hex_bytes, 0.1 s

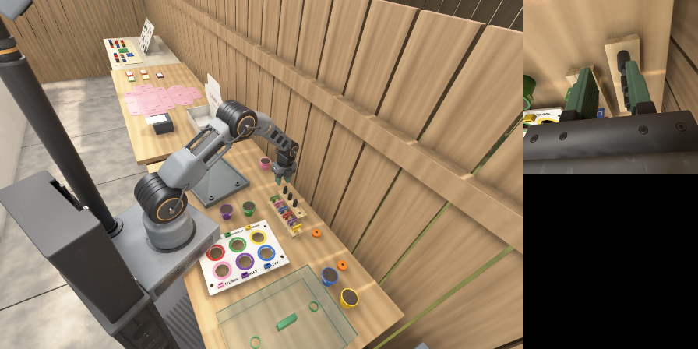R 142 796 841, 0 100 0, 90 0 44, 34. Base. Camera 1691, 4 67 74, 100 -6 0

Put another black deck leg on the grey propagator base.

7C7833835800800800A34800800800
